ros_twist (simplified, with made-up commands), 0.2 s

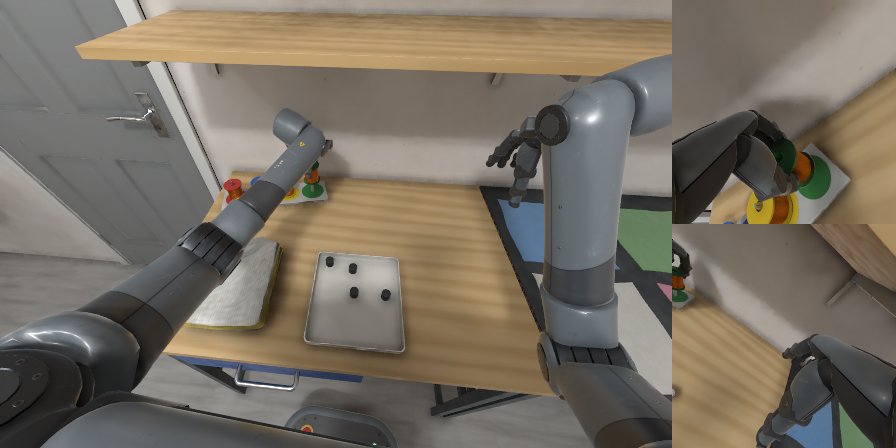R 557 -252 1092, 0 0 -100, 100 0 0, 96, tips 17 -13 122, 29 106 123, 6 107 125, -18 107 121. L 778 193 905, 0 1 -100, -100 -7 0, 35, tips 17 -20 123, 26 -73 125, 6 -71 125, -14 -43 56. Base. Head 9 49. Camera 128 12 1401, 65 10 -75, 15 -99 0

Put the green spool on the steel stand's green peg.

right_twist: {linear: {x: 0.000, y: 0.000, z: 0.000}, angular: {x: 0.00, y: 0.00, z: 0.00}}
right_gripper: {position: 0.096}
right_thumb: {thumb_x: 0.000, thumb_y: 0.000, thumb_z: 0.000}
right_index: {index_x: 0.000, index_y: 0.000, index_z: 0.000}
right_middle: {middle_x: 0.000, middle_y: 0.000, middle_z: 0.000}
right_ring: {ring_x: 0.000, ring_y: 0.000, ring_z: 0.000}
left_twist: {linear: {x: -0.002, y: -0.001, z: -0.025}, angular: {x: 0.00, y: 0.00, z: 0.00}}
left_gripper: {position: 0.020}
left_thumb: {thumb_x: 0.000, thumb_y: 0.000, thumb_z: 0.000}
left_index: {index_x: 0.000, index_y: 0.000, index_z: 0.000}
left_middle: {middle_x: 0.000, middle_y: 0.000, middle_z: 0.000}
left_ring: {ring_x: 0.000, ring_y: 0.000, ring_z: 0.000}
cmd_vel: {linear: {x: 0.000, y: 0.000}, angular: {z: 0.00}}
head: {pan: 0.00, tilt: 0.00}
